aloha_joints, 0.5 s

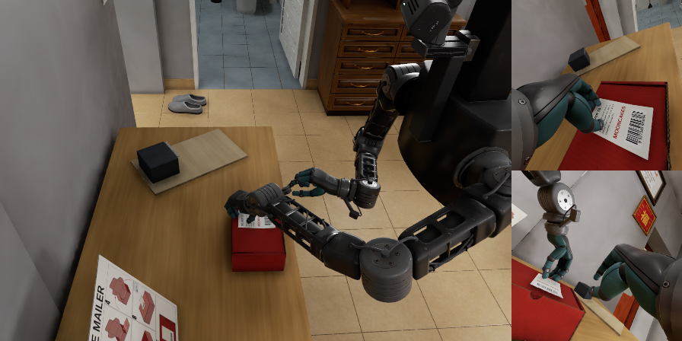R joints -4 22 -61 125 -86 -86 76, 396 -98 152, 78 -31 -55, 51 -20 84, 7, tips 15 31 124, 15 63 126, 7 44 74, -10 40 66. L joints 77 24 -95 86 80 -38 10, 554 -62 95, -7 -12 -99, -57 82 -6, 30, tips 11 -26 123, 21 -69 126, 4 -73 126, -13 -70 121. Torso joints 279. Base. Camera 710 764 1017, -16 -73 -66, -98 18 5
[1.337, 0.418, -1.657, 1.496, 1.391, -0.661, 0.167, 0.31, 0.011, -0.026, 0.123, 0.021, -0.069, 0.126, 0.004, -0.073, 0.126, -0.013, -0.070, 0.121, -0.064, 0.385, -1.073, 2.190, -1.494, -1.497, 1.326, 0.08, 0.015, 0.031, 0.124, 0.015, 0.063, 0.126, 0.007, 0.044, 0.074, -0.010, 0.040, 0.066, 0.279, 0.000, 0.000, 0.000]

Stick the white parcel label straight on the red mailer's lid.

[1.324, 0.419, -1.666, 1.491, 1.392, -0.663, 0.164, 0.28, 0.015, -0.026, 0.124, 0.021, -0.069, 0.126, 0.003, -0.067, 0.126, -0.013, -0.071, 0.121, -0.056, 0.391, -1.089, 2.192, -1.495, -1.516, 1.325, 0.08, 0.015, 0.031, 0.124, 0.015, 0.063, 0.126, 0.006, 0.044, 0.074, -0.010, 0.040, 0.066, 0.279, 0.000, 0.000, 0.000]
